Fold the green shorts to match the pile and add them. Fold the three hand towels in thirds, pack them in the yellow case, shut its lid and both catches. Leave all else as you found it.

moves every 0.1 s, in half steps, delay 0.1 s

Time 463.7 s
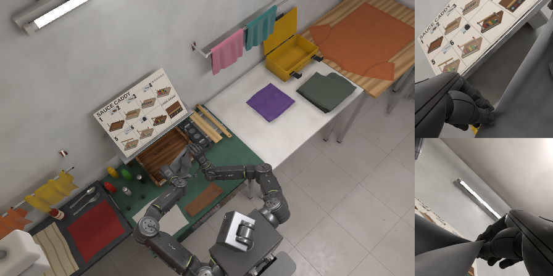C561 R440872437436483575511401487000t514538605i520547607m504541607r490538602l477539592e541892402 L408882409465585540555553435000t512467606i518457606m503459607r490461602l477460592e409822314

hold
hold
hold
hold
hold
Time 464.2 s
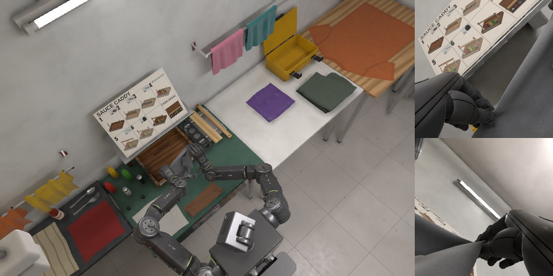C561 R440872437436483575511401487000t514538605i520547607m504541607r490538602l477539592e541892402 L408881409465585540555553435000t512467606i518457606m503459607r490461602l477460592e409822314

hold
hold
hold
hold
hold
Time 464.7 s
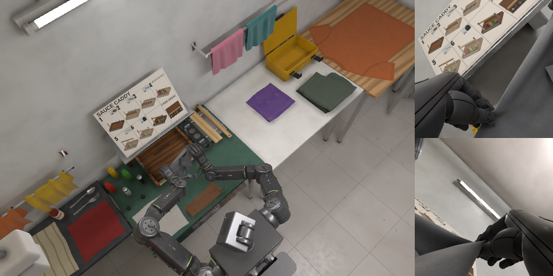C561 R440872437436483575511401487000t514538605i520547607m504541607r490538602l477539592e541892402 L408881408465585540555553435000t512467606i518457606m503459607r490461602l477460592e409822314

hold
hold
hold
hold
hold
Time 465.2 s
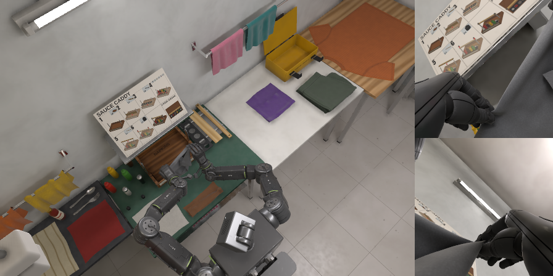C561 R440872437436483575511401487000t514538605i520547607m504541607r490538602l477539592e541892402 L409881408465585540555553435000t512467606i518457606m503459607r490461602l477460592e409822314

hold
hold
hold
hold
hold
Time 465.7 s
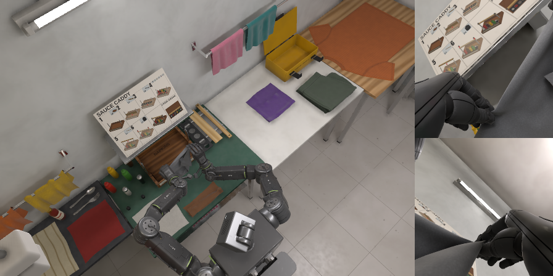C561 R440872437436483575511401487000t514538605i520547607m504541607r490538602l477539592e541892402 L409881408465585540555553435000t512467606i518457606m503459607r490461602l477460592e409822314

hold
hold
hold
hold
hold
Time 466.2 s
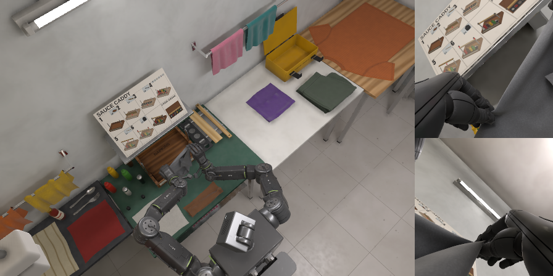C561 R440872437436483575511401487000t514538605i520547607m504541607r490538602l477539592e541892402 L409881408465585540555553435000t512467606i518457606m503459607r490461602l477460592e409822314

hold
hold
hold
hold
hold
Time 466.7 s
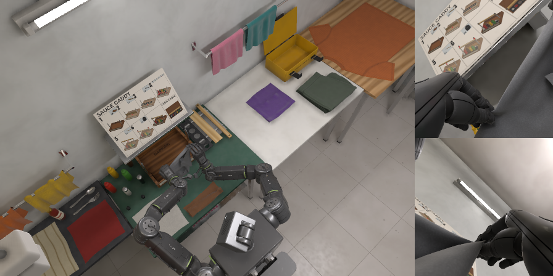C561 R440872437436483575511401487000t514538605i520547607m504541607r490538602l477539592e541892402 L409881408465585540555553435000t512467606i518457606m503459607r490461602l477460592e409822314

R506498496488500491500 L502496494499500497500
R507498494477500482500 L505492493
R510498491469500475500 L506490491497500497500
R511498489466500471500 L508490490496500499500
R511498487467500470500 L506490490497500497500
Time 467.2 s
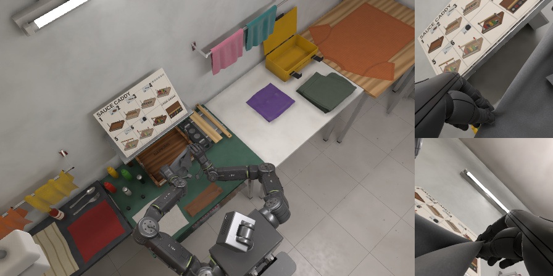C561 R441873437435502576499400502000t514538605i520547607m504542607r490538602l477539592e546892402 L409880408467586539556551435000t512467606i518457606m503459607r490461602l477460592e409821313

R509498488467500470500 L506490491497500497500
R507496488466500471500 L506488491497500497500
R508496490464500471500e515474517 L506488491497500497500
R509498488464498471500 L506488491495500496500
R508498490465498469500 L506490491
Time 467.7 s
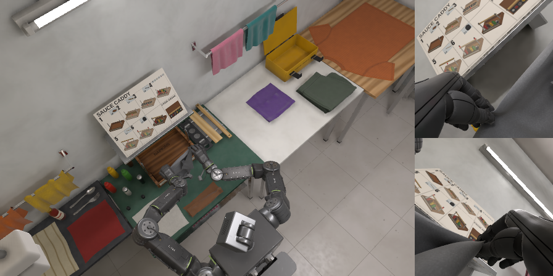C561 R443874435439534572478406526000t514538605i520547607m504542607r490538602l477539592e551888405 L410878406469588537557548434000t512467606i518457606m503459607r490461602l477460592e409819312

R508498490465498469500 L508490490494500498500
R508496490465500469500 L508492490496500499500
R508496490464500471500 L507492488497500497500
R506496490464500471500 L507492488497500497500
R506498490464500471500e486458520 L507492488497500497500
